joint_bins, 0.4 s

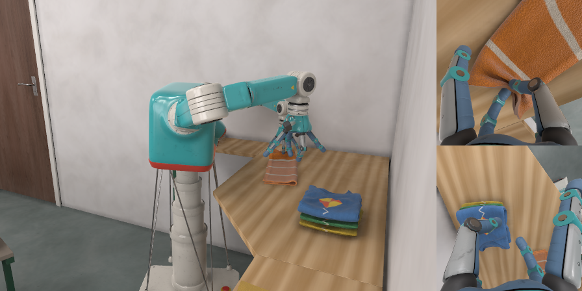R joints 87 96 -68 110 109 -96 -74, 395 -421 237, -1 0 -100, -33 94 0, 35, tips 0 -24 123, 94 0 111, 0 24 123, -95 0 110. L joints 69 58 -66 110 -97 86 -32, 436 223 50, 0 -2 -100, -13 -99 2, 0, tips 0 8 121, 76 0 122, 0 -5 119, -75 0 121. Torso joints 368. Base. Camera 240 -1456 564, -7 96 -28, 100 7 0

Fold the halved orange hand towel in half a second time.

128 128 128 128 128 128 128 70 128 128 128 128 128 128 128 128 128 128 128 128 152 107 124 128 130 157 155 0 128 128 128 128 128 128 128 128 128 128 128 128 128 128 128 128
